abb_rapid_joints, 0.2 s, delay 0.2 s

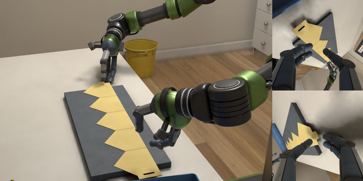R joints 27 12 58 82 -82 71, 563 -244 33, 34 55 -76, -40 -65 -65, 26, tips 0 -22 145, 12 21 147, -12 21 147. L joints 26 12 76 75 -75 107, 593 267 116, 24 -55 -80, 69 -48 54, 26, tips 0 22 146, 12 -21 146, -12 -21 146. Torso joints 728. Base. Camera 877 1019 622, -29 -85 -44, -95 32 0
T_ROB_R: MoveAbsJ [26.9,11.8,58.3,82.4,-82.2,71.0], vmax, fine, tool0;
T_ROB_R: g_MoveTo 26.2;
T_ROB_R: Set_thumb [0.0,-21.9,145.3];
T_ROB_R: Set_index [11.5,21.5,146.7];
T_ROB_R: Set_middle [-11.5,21.5,146.7];
T_ROB_L: MoveAbsJ [26.4,11.9,75.5,74.8,-75.2,107.0], vmax, fine, tool0;
T_ROB_L: g_MoveTo 26.2;
T_ROB_L: Set_thumb [0.0,22.4,145.8];
T_ROB_L: Set_index [11.5,-20.8,146.4];
T_ROB_L: Set_middle [-11.5,-20.8,146.4];
Set_torso [728.3];
Set_base [0.0,0.0,0.0];

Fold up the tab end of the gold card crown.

T_ROB_R: MoveAbsJ [23.0,12.9,55.8,83.8,-78.3,70.1], vmax, fine, tool0;
T_ROB_R: g_MoveTo 26.4;
T_ROB_R: Set_thumb [0.0,-22.4,145.1];
T_ROB_R: Set_index [11.5,21.4,146.2];
T_ROB_R: Set_middle [-11.5,21.4,146.2];
T_ROB_L: MoveAbsJ [26.4,11.9,75.5,74.9,-75.2,107.0], vmax, fine, tool0;
T_ROB_L: g_MoveTo 26.8;
T_ROB_L: Set_thumb [0.0,22.7,145.8];
T_ROB_L: Set_index [11.5,-21.6,147.0];
T_ROB_L: Set_middle [-11.5,-21.6,147.0];
Set_base [-0.1,-0.1,0.0];
